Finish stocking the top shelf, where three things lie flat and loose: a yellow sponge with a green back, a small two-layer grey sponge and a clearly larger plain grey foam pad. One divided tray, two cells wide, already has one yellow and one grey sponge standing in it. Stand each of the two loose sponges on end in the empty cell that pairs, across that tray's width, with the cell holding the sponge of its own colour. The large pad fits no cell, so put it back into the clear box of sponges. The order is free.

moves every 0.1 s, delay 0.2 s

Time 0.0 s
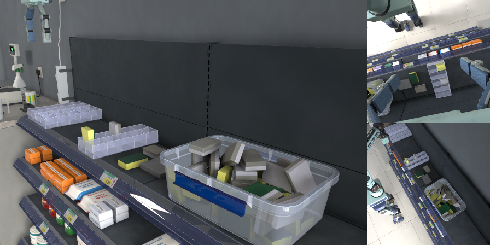C516 R378510528500600499435501576138e354465448

hold
R509503501501503501500
R522507503503508502500
R536514505505514504500
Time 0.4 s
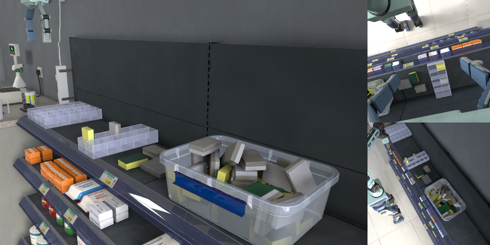C516 R379510528500600500436500577138e354465448

R546520507507519506500
R549526507507522508500
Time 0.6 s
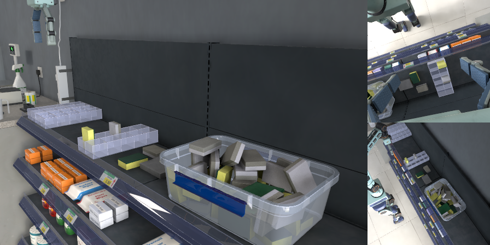C516 R386513529497600504444495583138e355465448

R550530507507524509493
R548532507507524510500
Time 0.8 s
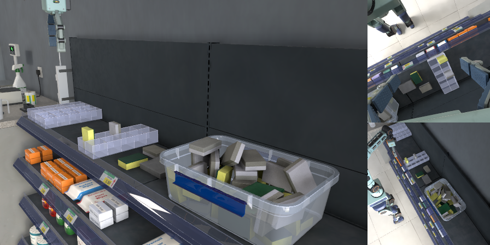C516 R397519531492599510458488590138e357466450

R546533507507524511485
R544534506506524512500
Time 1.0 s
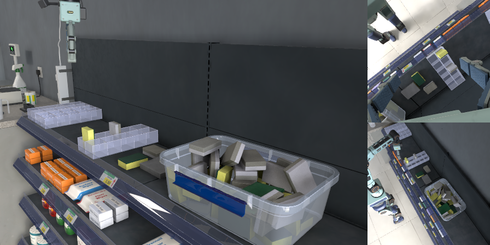C516 R407526532487598517477481595131e361466452

R544536506505524512488
R544537506505524513500
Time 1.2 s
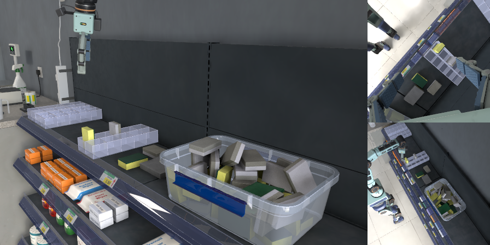C516 R417533533481595524496475597122e366468456

R542537506504523514488
R542538505503522515500
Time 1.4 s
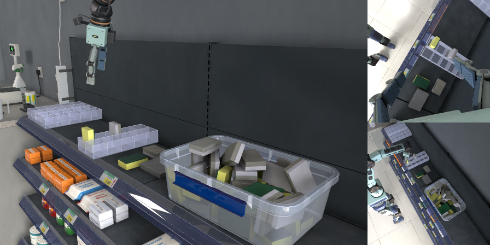C516 R427541534477592531517472595113e372470460

R541538506503521515488
R541540506502521516500
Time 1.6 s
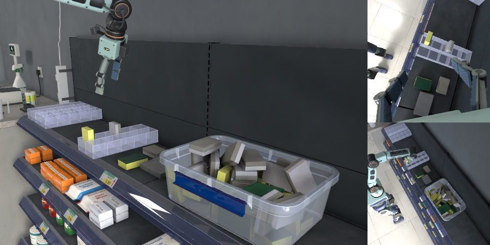C516 R436550535472588537535473590105e380474465

R540540506502520516488
R539541506502518516500
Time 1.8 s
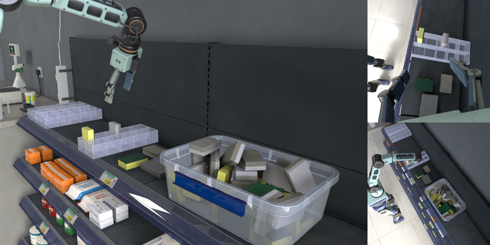C516 R445558536468584544552478582096e390479469

R539541505501517516494
R539542506500516515500
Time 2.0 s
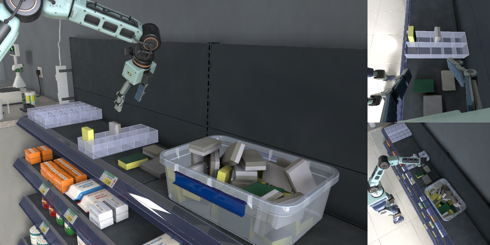C516 R453567537464579549566484574087e400486472

R538543506500514514500
R536544506500510510500
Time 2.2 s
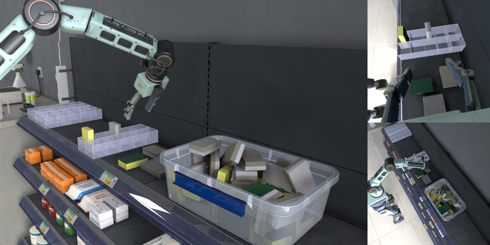C516 R462576538461575554575493565084e410496474

R535544506501505504500
R530539506501502501500
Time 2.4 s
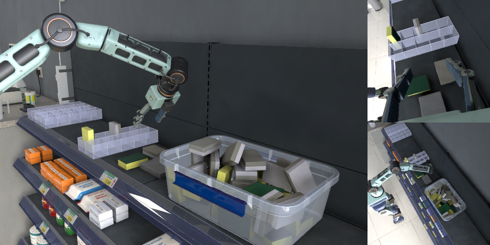C516 R470586539459571557581500559084e419507475

R522533505
R512520503
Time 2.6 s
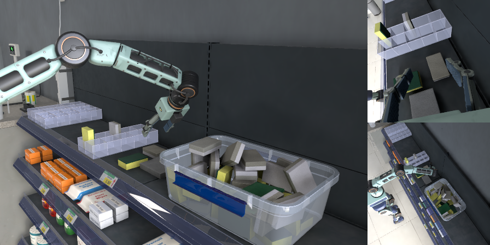C516 R477595540458570558582501558084e425519475

R504508502
hold
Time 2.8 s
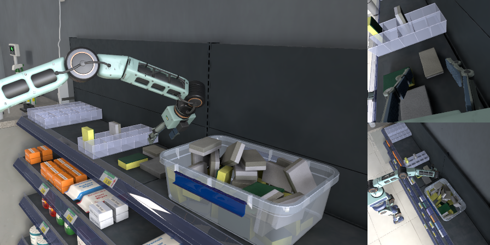C516 R479600540458570558582501558084e427523475

R500500500
hold
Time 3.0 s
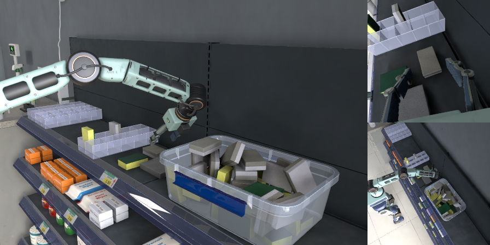C516 R480600541459570558582500558084e428525475

R496509505
R490524513500499500500
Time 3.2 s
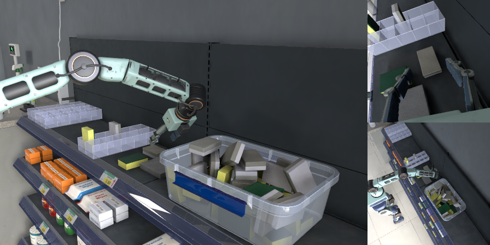C516 R480600541459570558582500558084e428525475

R489531515
R493527510500499500500
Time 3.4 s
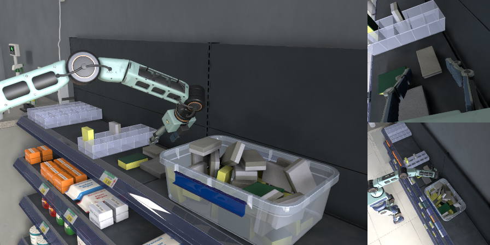C516 R478605543459570558581500558084e428527477

R496516504
R498507502
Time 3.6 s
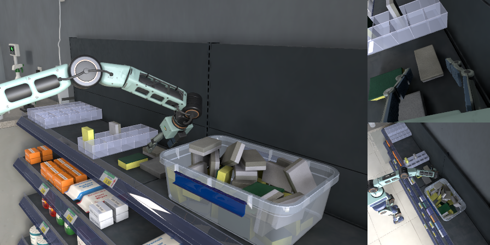C516 R476611546458570558581500559084e428530478

hold
R500499500500500500460
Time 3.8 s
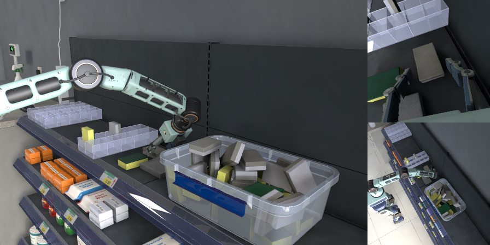C516 R476613546458570558581500559084e428530478

hold
hold
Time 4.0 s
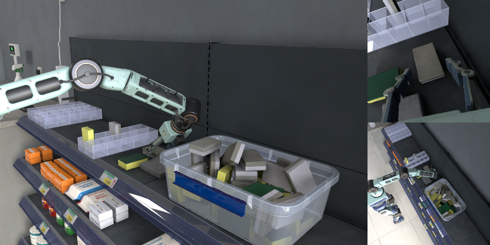C516 R476613546458570558581500559083e428530478

hold
hold
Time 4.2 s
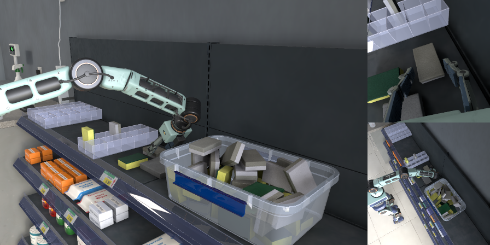C516 R476613546458570558581500559060e428530478

hold
hold
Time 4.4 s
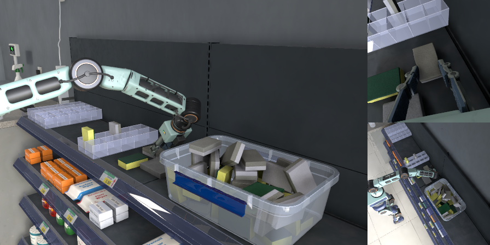C516 R476613546458570558581500559045e428530478

R500501500
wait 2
R500488500500499497500
R499475501502498493500e490474504
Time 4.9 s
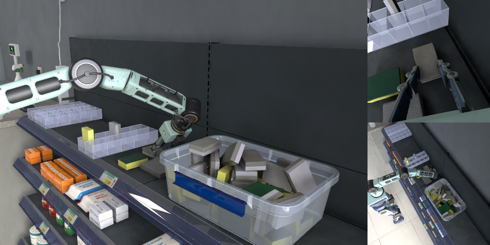C516 R476613546458570558581500559045e428530478

R495464503506493485500
R491464504508489477500
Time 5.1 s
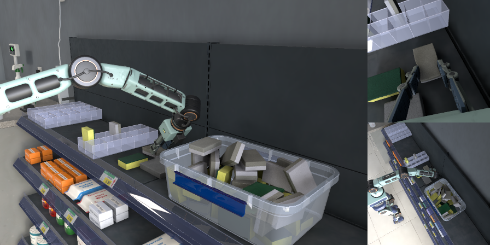C516 R476608546461572558580495560045e426525479

R488466505508487472500
R485472505507487471500
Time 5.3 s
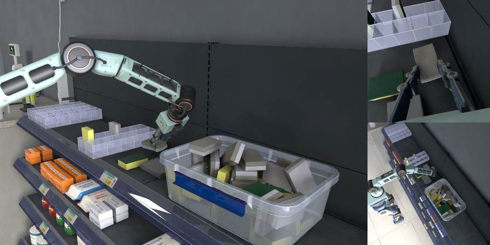C516 R474600547468574559573479565045e420513479

R483478507505486472500
R482481508503486471500
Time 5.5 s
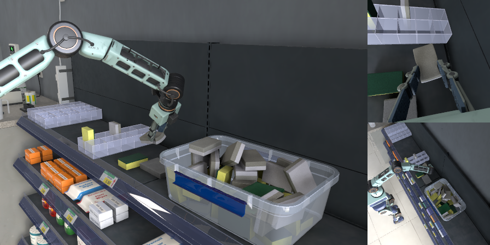C516 R471594548479577561560461570045e412501478

R481484508502486471500
R481485507501486472500
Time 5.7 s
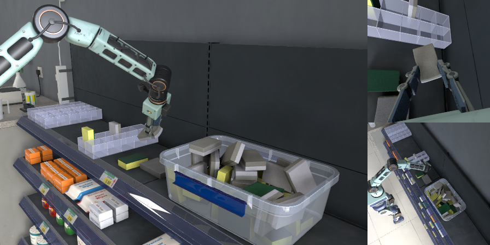C516 R467590550490578561542448574045e404492476

R480486508499485472500
R479487508497485472500
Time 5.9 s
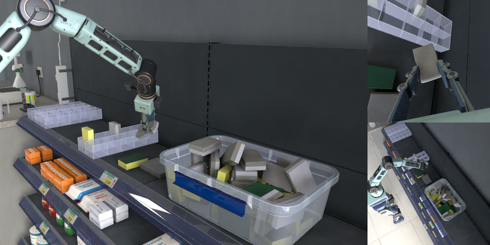C516 R463586552500579561522440577045e396485474

R478489509496486472500
R478490509495486472500
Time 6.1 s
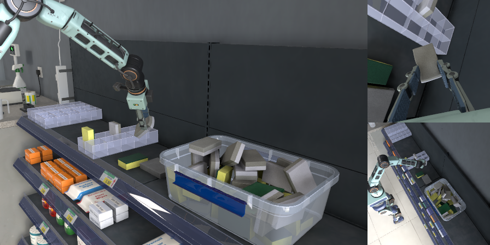C516 R458584554510579560499440580045e389480471

R477491510493486472500
R476492510491487473500
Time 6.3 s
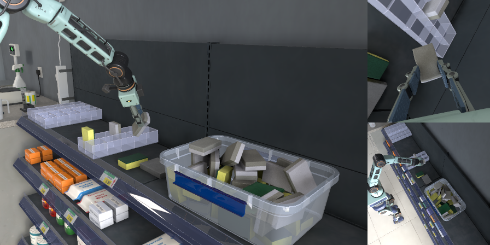C516 R454581556521578559479445581045e383476469

R477495510491488475500
R478496509491489478500
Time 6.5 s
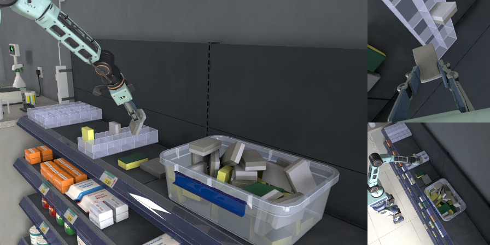C516 R449580558531577556460457581045e377474468

R480498509492491482500
R478499510493493486500
